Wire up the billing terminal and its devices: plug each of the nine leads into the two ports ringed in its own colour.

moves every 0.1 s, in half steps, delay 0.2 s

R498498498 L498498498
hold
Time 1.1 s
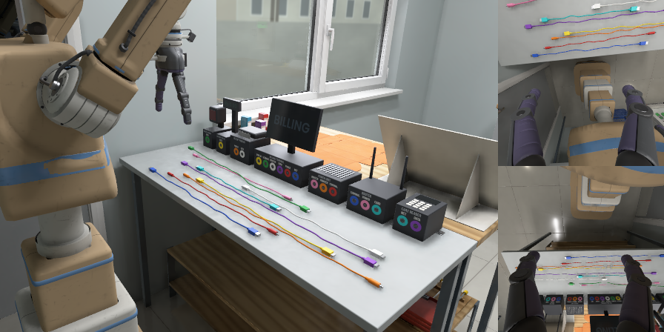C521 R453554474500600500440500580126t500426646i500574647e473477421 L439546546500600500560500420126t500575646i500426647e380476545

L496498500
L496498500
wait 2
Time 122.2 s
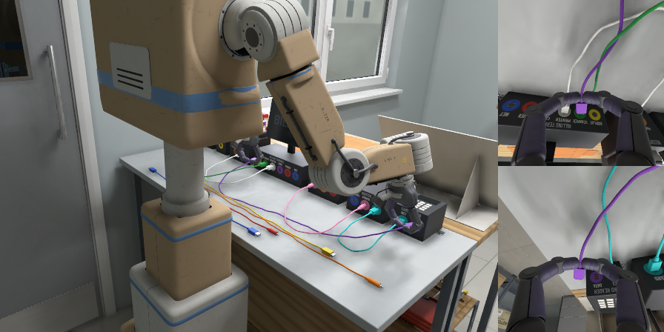C521 R601629470523597511454501589001t500490630i500508631e543568424 L506628581515597521422499562001t500510630i500492631e434573555

R512530517502472500500i500493496 L539532486498522498500
R509526513502484500500t500505498 L522528498498512498500
R507518509500492498500t500505497i500492495 L512520505500506498500
R505506509 L507508507
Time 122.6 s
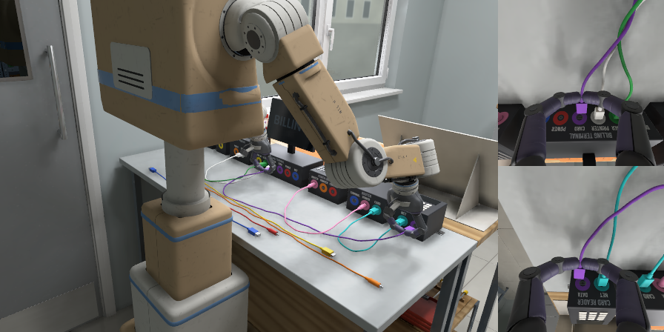C521 R605636475520597516435500576001t500490630i500508631e549565423 L517636577519597517434500575001t500510630i500493631e441569561

R503496506t500504498i500494497 L505498507t500496498i500506497
R502496504t500502499i500496498 L502496504t500498499i500504498
R500496502 L500496504
hold
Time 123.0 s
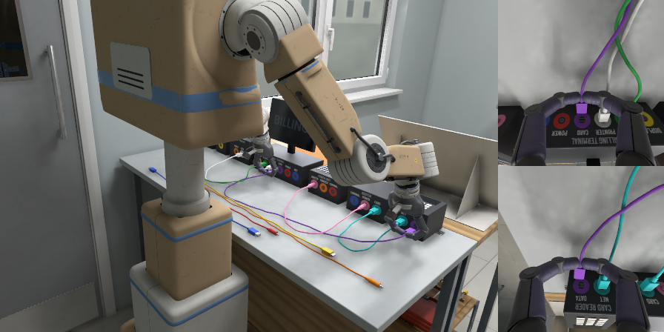C521 R606637476520597516435501576001t500490630i500508631e550564424 L518637578519597517435500576001t500510630i500492631e442568562

hold
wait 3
R496496502 L496498502
hold
L496498500
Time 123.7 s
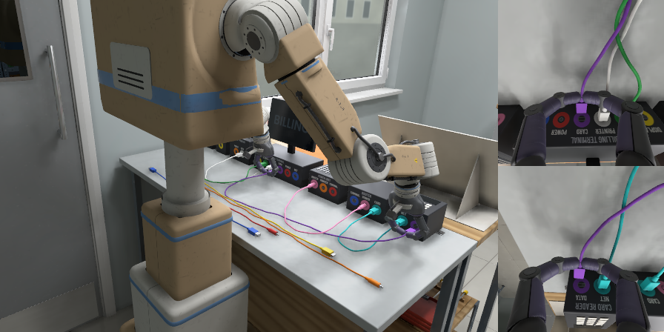C521 R606637476520597516435501576001t500490630i500508631e550564424 L518636579520597517435500576001t500510630i500492631e442568562

hold
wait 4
R498496502500498498500 L498496500
R498496504501494494500 L502496500504496498500
R497494506501494492500 L504496500506494497500
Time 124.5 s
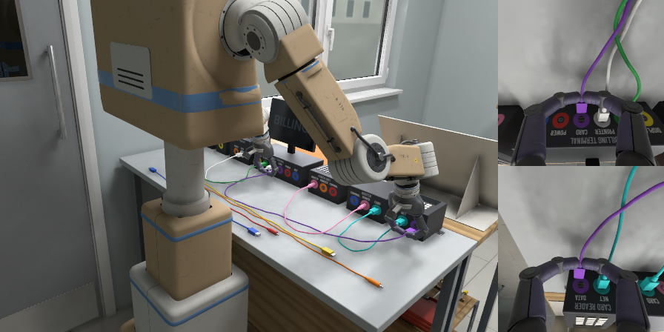C521 R606637476521596517434501576001t500490630i500508631e550564424 L518637579520597517435500576001t500510630i500492631e442568562

R497494506501496494500 L504496502506494497500
R499496506500498496500 L506496505
R503496506 L505498507
R505496507 L505498507
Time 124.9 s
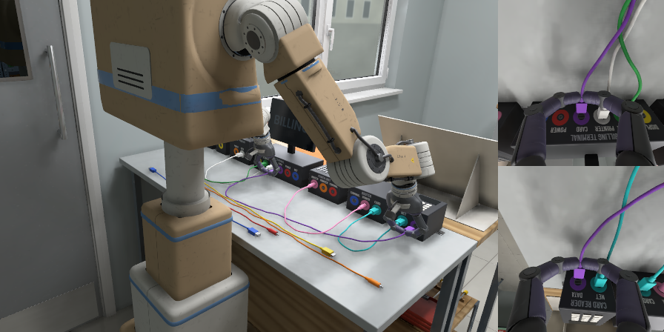C521 R606637478524595518432504573001t500490630i500508631e549564423 L520636579520595522432498573001t500510630i500492631e443567563

R505496507 L505498507
R505496507 L505496507
R505496507 L505496509
R505496509 L505498509
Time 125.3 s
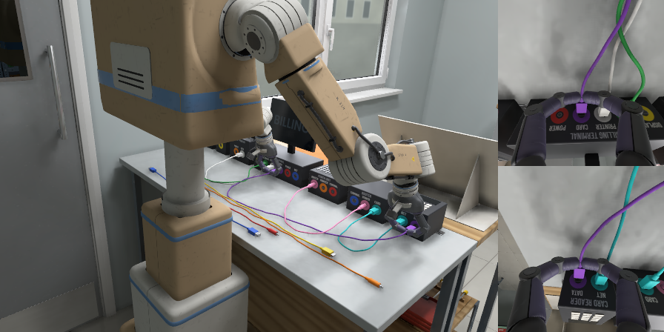C521 R608637479524595518432504573001t500490630i500508631e551563425 L522636581520595522432498573001t500510630i500492631e445566563

R505496509 L507498507
R507496509t500503498 L507496509t500497498
R509494511i500494497 L509496509t500496498i500505497
R511494513t500504498 L511496509i500506496
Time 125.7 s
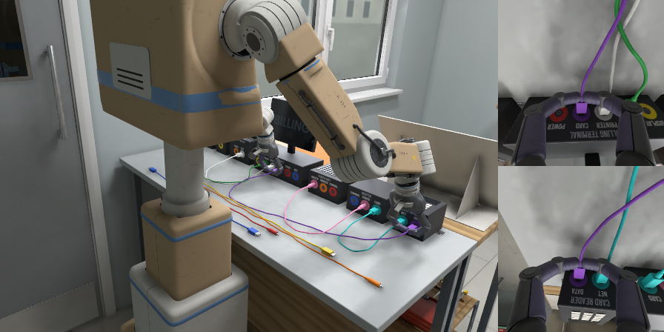C521 R609637480524595517432504573001t500490630i500508631e552562427 L523636582520595522432498573001t500510630i500492631e447565564

R511492515i500493496 L513494511t500495498i500507496
R511492513t500505497i500492495 L511494513t500495497i500508495
R498496502t500506497i500491495 L496498500t500494497i500509495
hold
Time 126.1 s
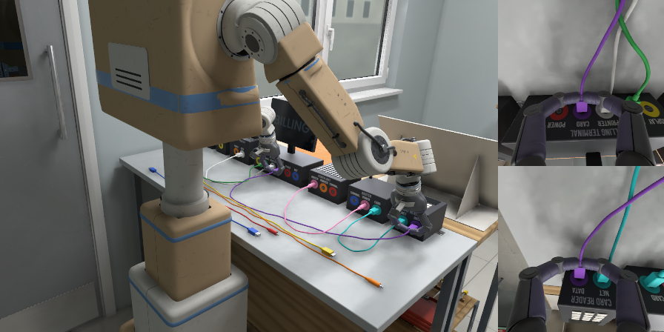C521 R610637481524596517432504573001t500490630i500508631e553561428 L525636583520596522432498573001t500510630i500492631e449563564

L494500497
R498492502500500500500
hold
hold
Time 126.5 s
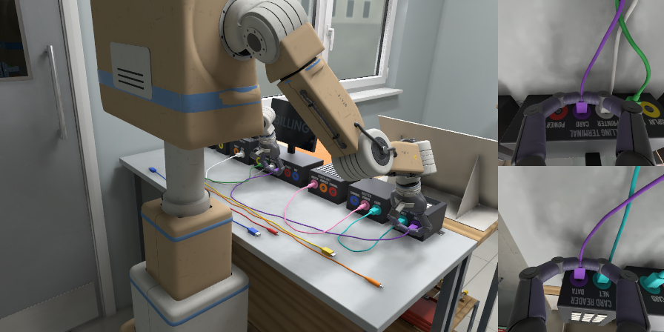C521 R610637481524595517432504573001t500490630i500508631e553562427 L524637583520595522432498573001t500510630i500492631e448564564

R501492506 L500496502t500495497i500508495
R505492511 L503494506t500497498i500505497
R509492513 L507494509t500498499
R513490515 L509494511t500497498
R516490520502500498500 L511496513t500496498i500506497
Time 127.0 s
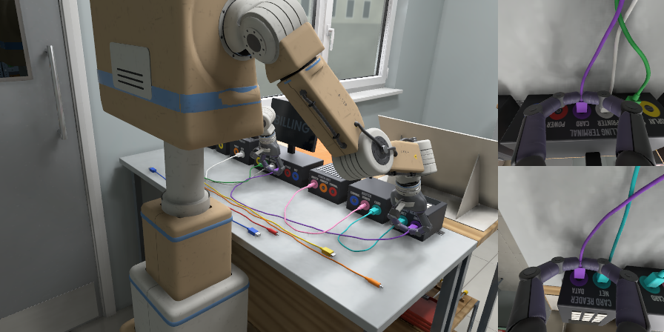C521 R610637481524596517432504573001t500490630i500508631e553562428 L525636583520596522432498573001t500510630i500492631e449564564

R518490522 L515496515i500507496
R516490522 Lt500495498i500508496
Lt500494497i500509495
hold
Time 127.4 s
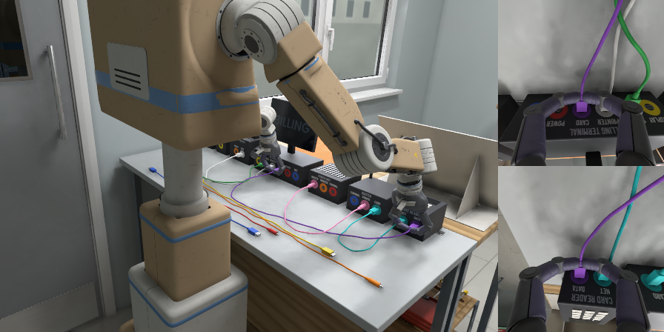C521 R611637481524596517432504573001t500490630i500508631e554561430 L525636583520596522432497574002t500510630i500492631e450563564

hold
R505494511t500505498i500492496 L507496509t500495498i500508496
R498494504t500504498i500493496 L500496502i500507497
R494494499 L496496500t500496498
R490496497i500494497 L492498497i500506497
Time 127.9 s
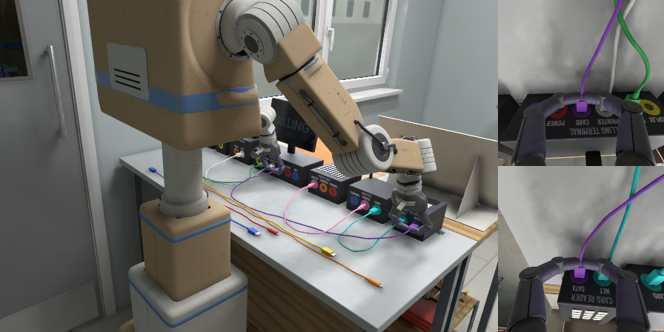C521 R611637481524595517432504573001t500490630i500508631e554561429 L525636583520595522432498573002t500510630i500492631e449563564

R490496497t500503498 L492496495
Ri500495497
L494498497t500497498i500505497
hold
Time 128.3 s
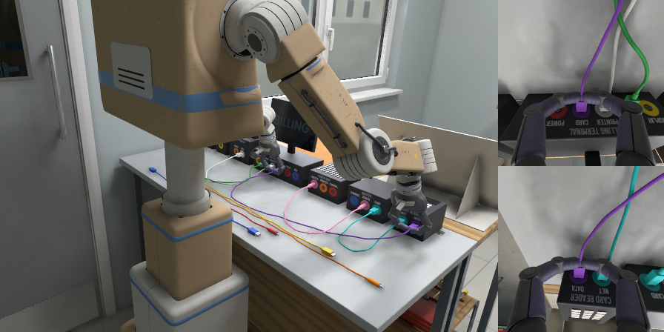C521 R611637481524595518432504573001t500490630i500508631e553562427 L524636583520595522432498573001t500510630i500492631e447564564

hold
R494494497t500501498i500498498 L494496497t500499499i500502498
R492490495t500498499i500504499 L494492497t500503500i500497499
R485474493500502500500t500495500i500507500 L489476493500498500500t500506500i500494499
R475458492500508500500i500508501 L479460488500494500500i500493500
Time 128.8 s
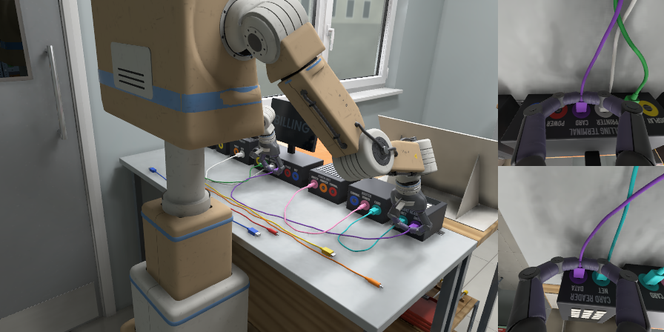C521 R610636481524595518432504573002t500489629i500508630e552562426 L524636583520595522432498573002t500510630i500491630e447565564

R455446490500524500500i500505501 L457450486500480500500
R433446486502540502500i500502500 L437448486500464500500
R427462483502550502500 L425462489498452500500
R431482488500552502500 L423482491498448500500
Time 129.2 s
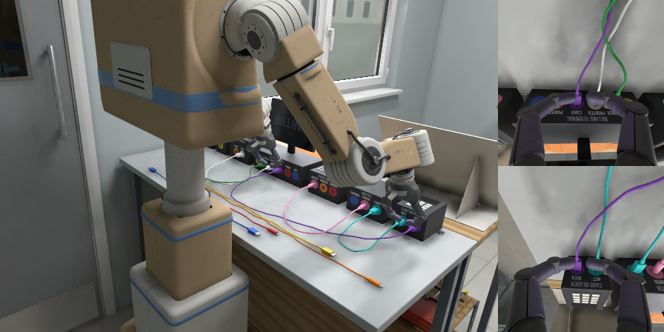C521 R601626478527595514446503584014t500484630i500515631e544568425 L515626580517595524422498562014t500516630i500485630e439570559

R431492490500554502500 L424492493498448500500
R429494489500556502500 L426496493500446500500
R431496490502556502500 L430498494500448500500
R432498492502556502500 L430500494498448500500
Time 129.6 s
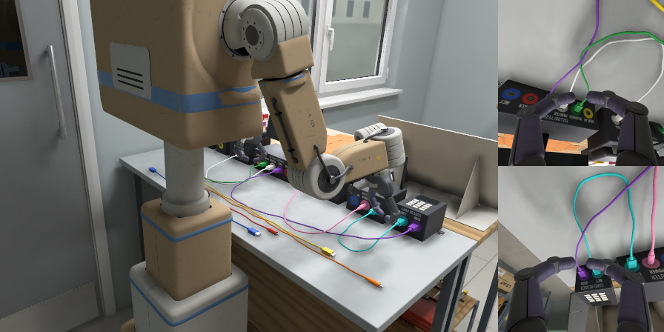C521 R584624475529596502488501599014t500484630i500515631e527575432 L497624578506596528403500523015t500516630i500484631e429575553

R432500492502556502500 L428500493498448500500
R435502490502554500500 L430502494500448500500
R435506490500554500500 L430506494500448500500
R433510490502554502500 L426508493498448500500
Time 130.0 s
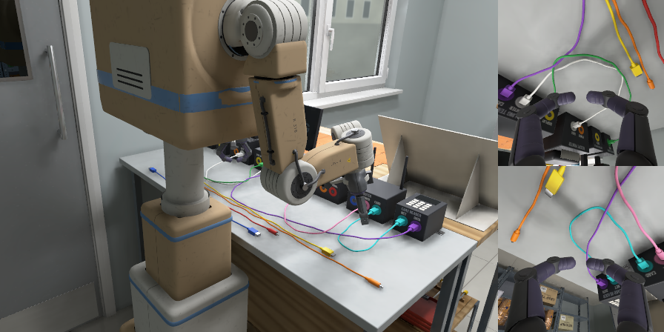C521 R572624473528596493525500597014t500484630i500515631e516578431 L484624577497596528401501488015t500516630i500484631e419576550

R435514490502550502500 L428512493498452500500
R433518488502550502500 L428518493498454500500
R439520488502544502500 L436520494500460500500
R451520491502534502500 L446518495500468502500
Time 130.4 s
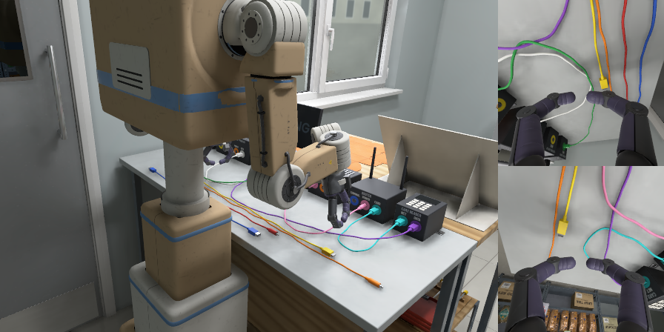C521 R555628470521596483564500577014t500484630i500515631e510578427 L466628576487597523414501449015t500516630i500484631e409577547

R463518493502524500500 L460516496500478502500
R474512494500516500500 L474510498500486500500
R486506497 L484504499
L494500497500498500500
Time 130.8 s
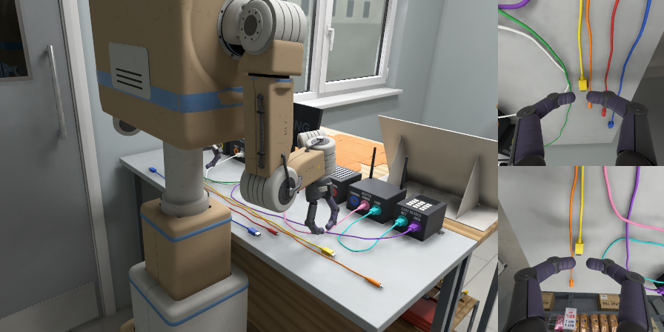C521 R548631469518596480575499566014t500484630i500515631e508578424 L458631575484597520423500437015t500516630i500484631e403576546

hold
hold
R498498498
hold
hold
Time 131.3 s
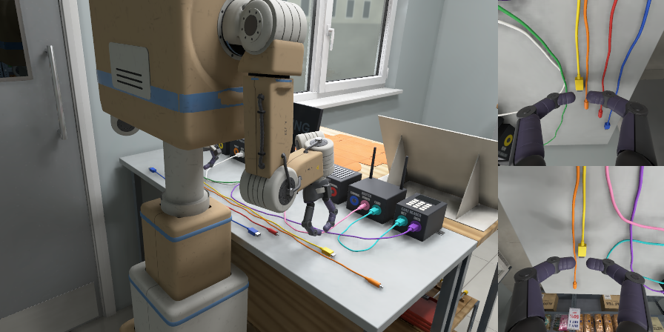C521 R548632469518596480576500565014t500484630i500515631e508578424 L458632575483597520423500436015t500516630i500484631e402576546

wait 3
R502498498 L500498498
hold
L500498498
hold
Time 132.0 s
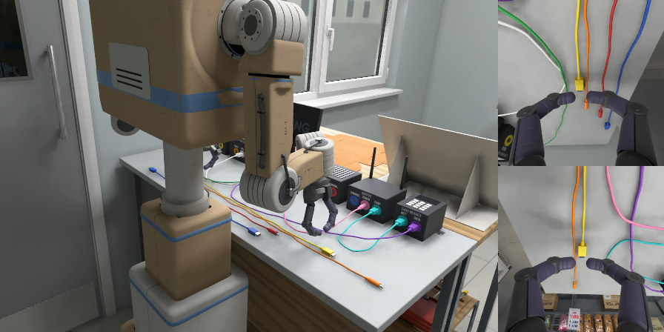C521 R548632469518596480576500565014t500484630i500515631e508578424 L458632575483597520423500436015t500516630i500484631e402576546

R498498498
L500500500t500506500i500494500
L498512504
L493524509
L493534511
L495540510
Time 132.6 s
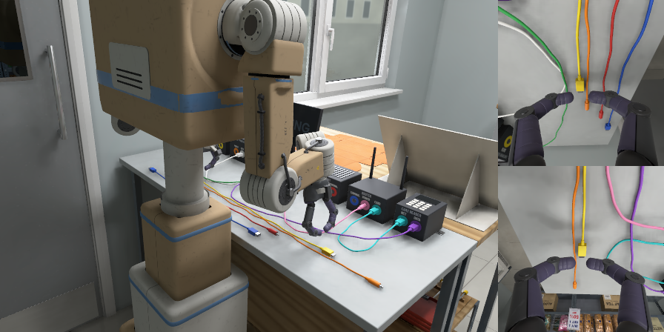C521 R548632469518596480576500565014t500484630i500515631e508578424 L458634576483597520423500436024t500521630i500480631e402576546

L495536508
L498524504
L504512504
L509502507
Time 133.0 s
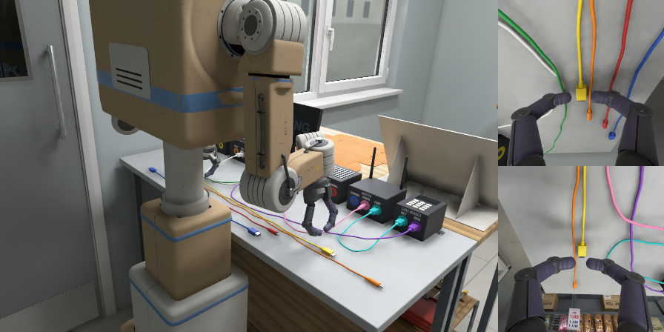C521 R548632469518596480576500565014t500484630i500515631e508578424 L457643578483596520423500436027t500522630i500479631e402576548

L513498509
L513494509
L506482503
L501470494
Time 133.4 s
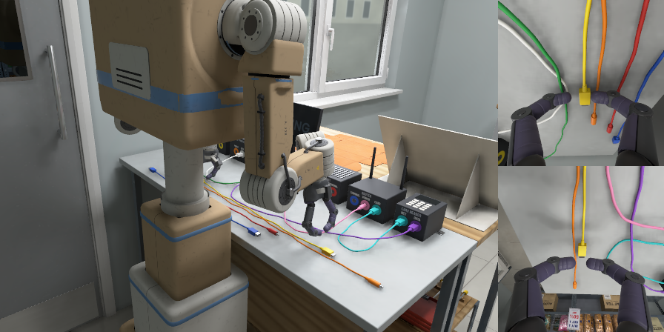C521 R548632469518596480576500565014t500484630i500515631e508578424 L459643580483597520423500436027t500522630i500479631e405576549

L501462488
L503464484
L503470484
L503482486
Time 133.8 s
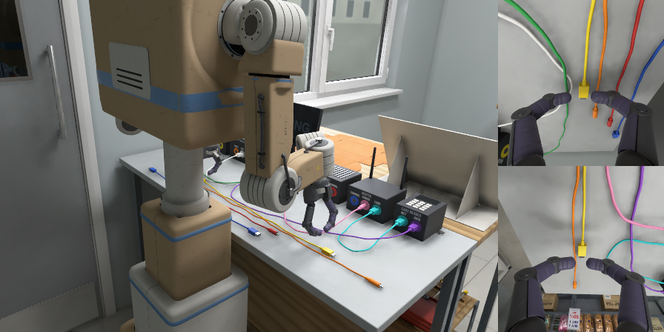C521 R548632469518596480576500565014t500484630i500515631e508578424 L460636578484597520423500436027t500522630i500479631e405576547

L503490490
hold
hold
hold
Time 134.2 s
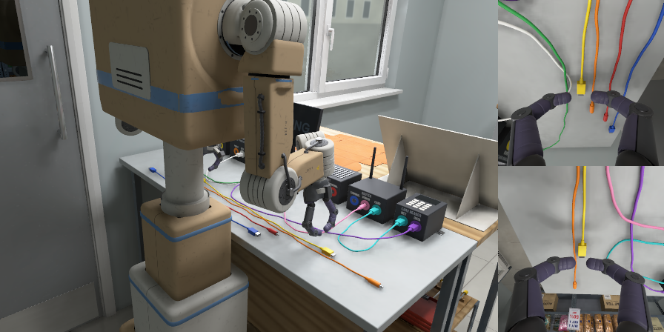C521 R548632469518596480576500565014t500484630i500515631e508578424 L461634577483597520423500436027t500522630i500479631e405576547

hold
R502516504502500500500 L496510498498508500500t500494500i500505500
R503532508502500502500 L494524497498512500500
R503540506 L496532498500510498500t500495500i500505500
R500538502 L498532498500506498500t500497500i500505500
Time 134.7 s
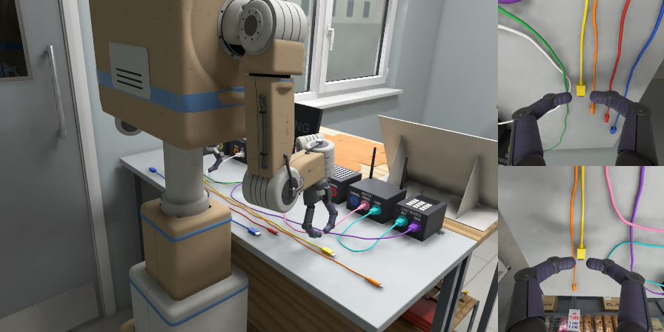C521 R549637470517597480576500565014t500484630i500515631e511578424 L460638576484597520420500440018t500517630i500482631e404576547

R500534498 L498528498i500504500
R500528498 L498522498t500498500
R498520498 L498516500t500500499i500503499
R498512498 L500510500t500499500i500501500
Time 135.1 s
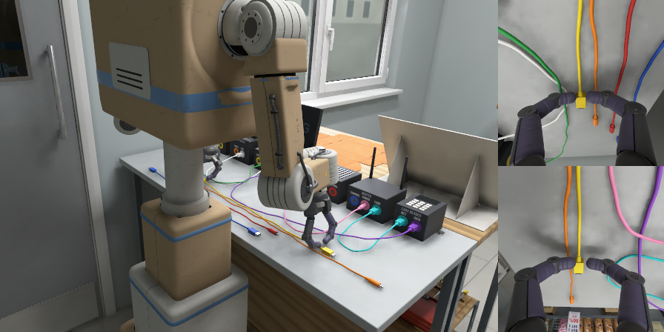C521 R549644470517597480576500565014t500484630i500515631e518577422 L460644576485597520419500442012t500515630i500486631e404576548

L500506498t500499499i500503499
Lt500501500i500500501
Lt500499501i500499501
hold
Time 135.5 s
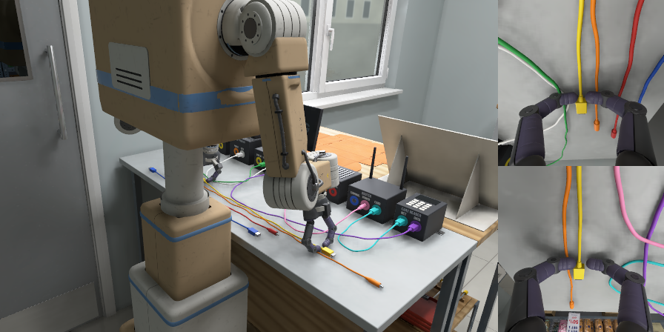C521 R549645470517597480576500565013t500485629i500515630e519577422 L460645576486597521419500442010t500514629i500488630e404576549

R498502500
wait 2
Rt500505501i500495500 Lt500495501i500504501
R496502498 Li500505500
Lt500496500
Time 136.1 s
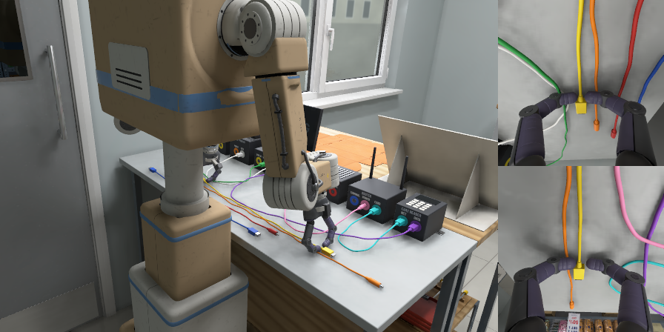C521 R549645470516597481576500565013t500485629i500515630e519577422 L460645576486597520419500442009t500513630i500487630e404576549

Rt500498501i500496501 Lt500499500i500502500
R498500498i500496501 Lt500499499i500503498
Ri500496501 Lt500497498i500506497
Ri500495500 Lt500496497i500509495
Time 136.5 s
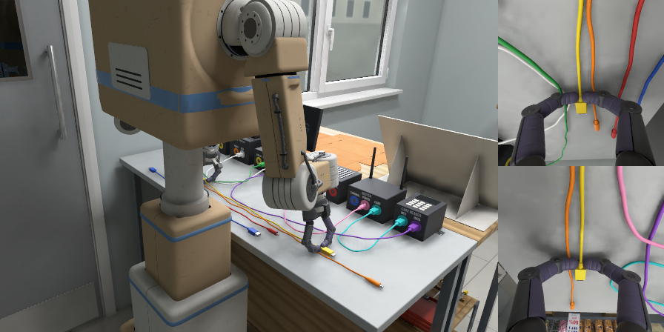C521 R548645470517597481576500565005t500488629i500509630e519577421 L461645576486597520419500442003t500509630i500490631e404576549

Rt500501500i500499499 L496500498i500508496
R496496498t500503499i500496498 L496496498
R498488498t500505498i500494496 L496488498
R500470500 L500470498
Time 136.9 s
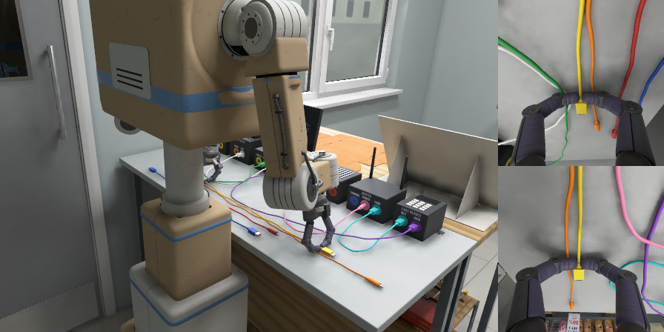C521 R548645470517597481576500565003t500487629i500507630e518577421 L461645577486597520419500442001t500509629i500491630e404576549

R504452500t500503499i500496498 L508452503t500498499i500505498
R516436503500502500500t500502500i500497499 L523436510t500499500i500503499
R528432507500506500500t500503499i500496498 L541432518t500498499
R537444511498508498500i500495497 L556444525i500505498
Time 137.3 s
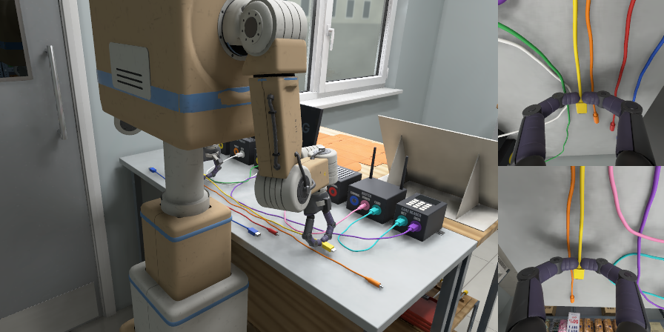C521 R549638470516597481576500565001t500488629i500506630e512578424 L462638577486597520419500442001t500509629i500491630e406576547

R543458514498508498500t500504498i500494497 L564458528500498502500i500504498
R539474512500508500500 L556474523t500498499i500503498
R530484507500506500500t500502499i500496498 L543484516502498500500
R514490503 L519490508
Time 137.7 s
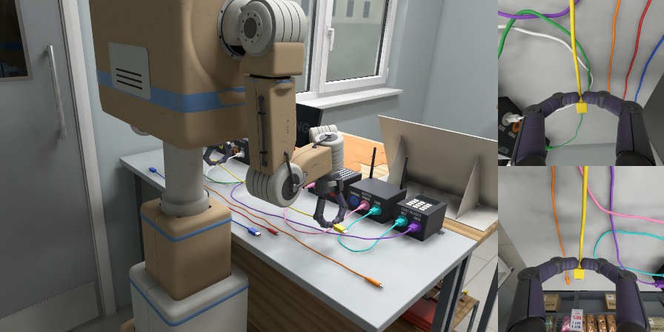C521 R559627473515597480580500560001t500489630i500506631e513578433 L476627583485597520419499441002t500509630i500491630e420576551

L504494500
Rt500503499
hold
hold
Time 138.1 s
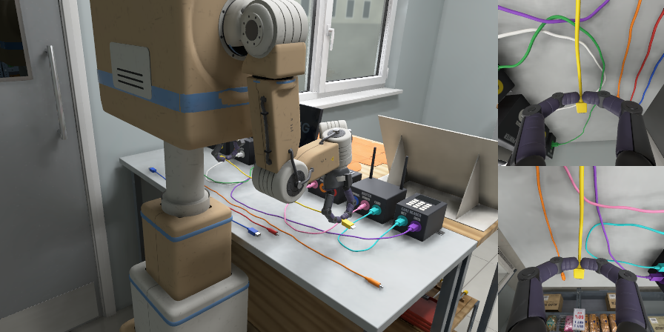C521 R561626474515597480581500559001t500488630i500506631e514578434 L478626584485597521420500441002t500509630i500491630e423576552

hold
B500506501
B500516503
B500526505
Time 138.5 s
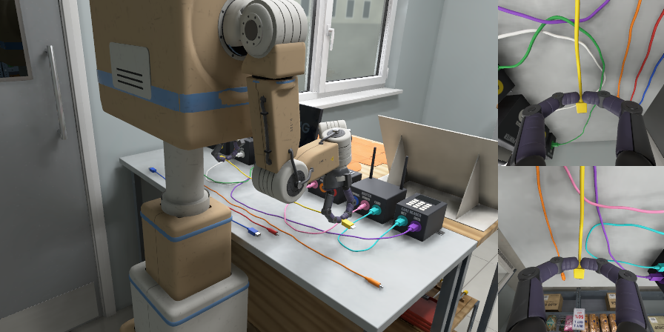C521 R560626475515597480580500559001t500489630i500507631e514578435 L478625585484597521420500440002t500509630i500491630e422576553

B500536507
B500546509
B500553511
B500559512
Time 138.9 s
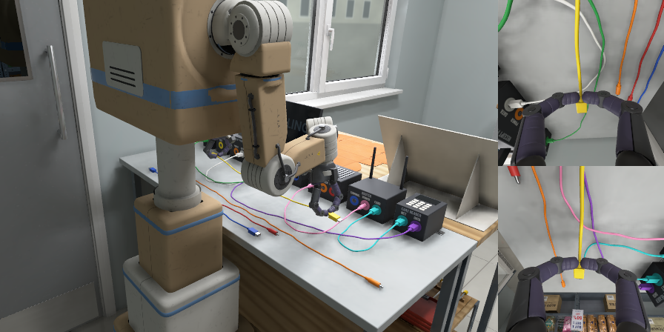C521 R548626491515597480579500561001t500489630i500507631e505578448 L463626599484597520421500439002t500509630i500491630e411576564

B500563513
B500564513
B500565513
B500562513
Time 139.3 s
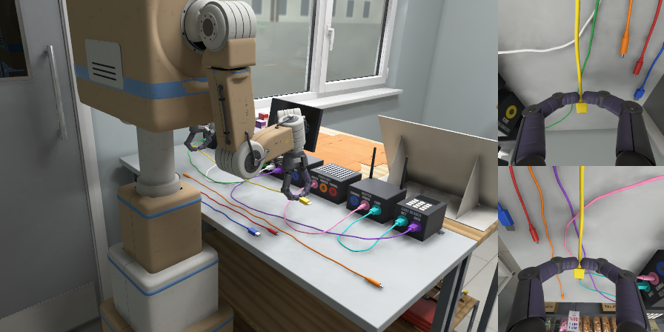C521 R532626513516597481577500564001t500489630i500507631e488578470 L443626618484597520423500436002t500509630i500491630e390576582

B500559512
B500553511
B500546509
B500537507
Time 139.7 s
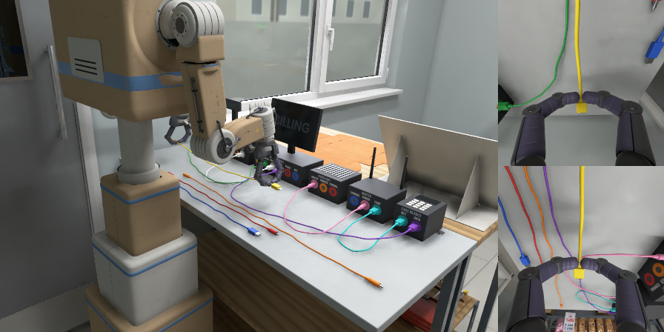C521 R512626537517597481574500567001t500489630i500507631e472578491 L419626639483597519426500433002t500509630i500491630e369576599

B500527506
L502496496 B501517504
hold
hold
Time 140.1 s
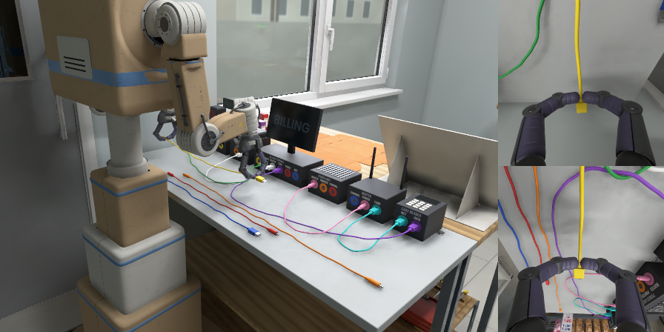C521 R505626546517597481573500568001t500489630i500507631e464578501 L410626647483597519427500432002t500509630i500491630e359576608

hold
hold
hold
hold
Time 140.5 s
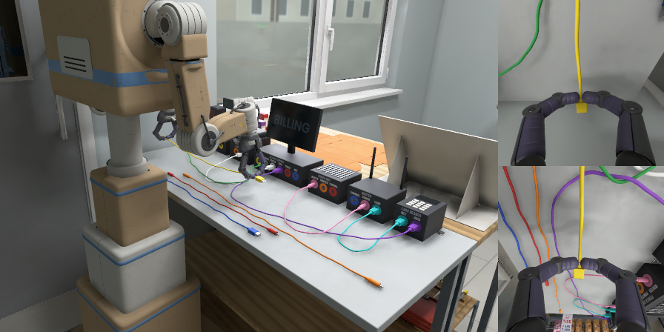C521 R505626546517597482573500568001t500489630i500507631e464578501 L411626646483597519427500432002t500509630i500491630e359576608

hold
hold
R501498510500490500500 L510496505500510500500
R502496526498478500500 L523496512500522500500
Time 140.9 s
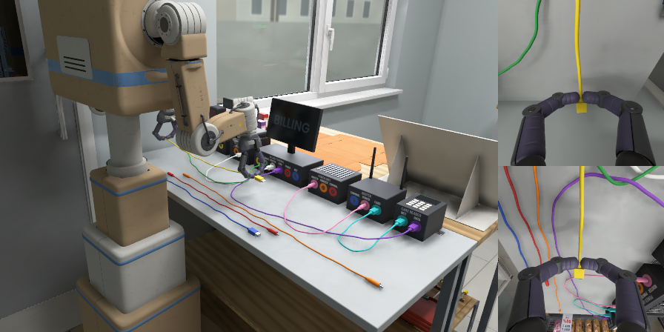C521 R505626546517597482573500569001t500489630i500507631e464578501 L411626646483597519426500433002t500509630i500491630e359576608

R504496543498466498500 L537496517502536500500
R503496555498458498500 L546496520502546500500
R498496560498452500500 L550496521502552500500
R496498560498450500500 L549496515502552500500
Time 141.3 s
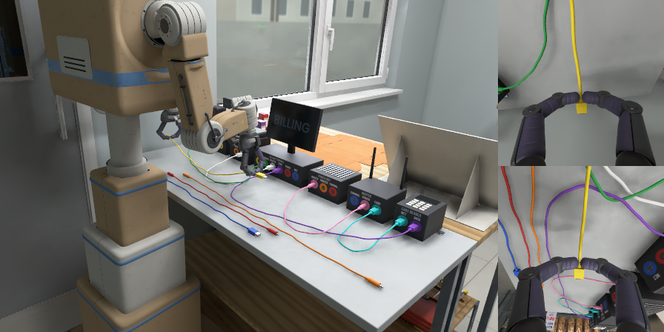C521 R506626555522596485555501583001t500489630i500507631e468576505 L419626650487596523412500452002t500509630i500491630e364575611

R493498558498452498500t500503498i500495497 L547496508502552500500i500504498
R488498559498452498500 L548498504502554500500
R485498559498450500500i500496498 L546498498502554500500
R481498558498448500500i500495497 L547498494500554502500
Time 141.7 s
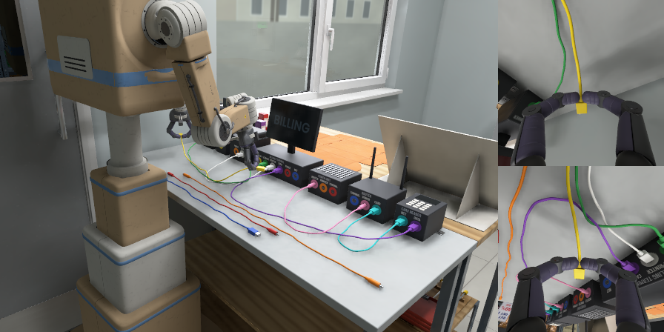C521 R505626568528596492521502598001t500489630i500507631e474574512 L430626653497596528400499490002t500509630i500491630e369573614

R477498556500450500500i500494497 L545498488500552500500
R475500558500450500500i500495497 L544500482502554500500
R475502556498452500500i500494497 L542502482502552500500
R475506556498450500500i500495497 L542506482500552500500
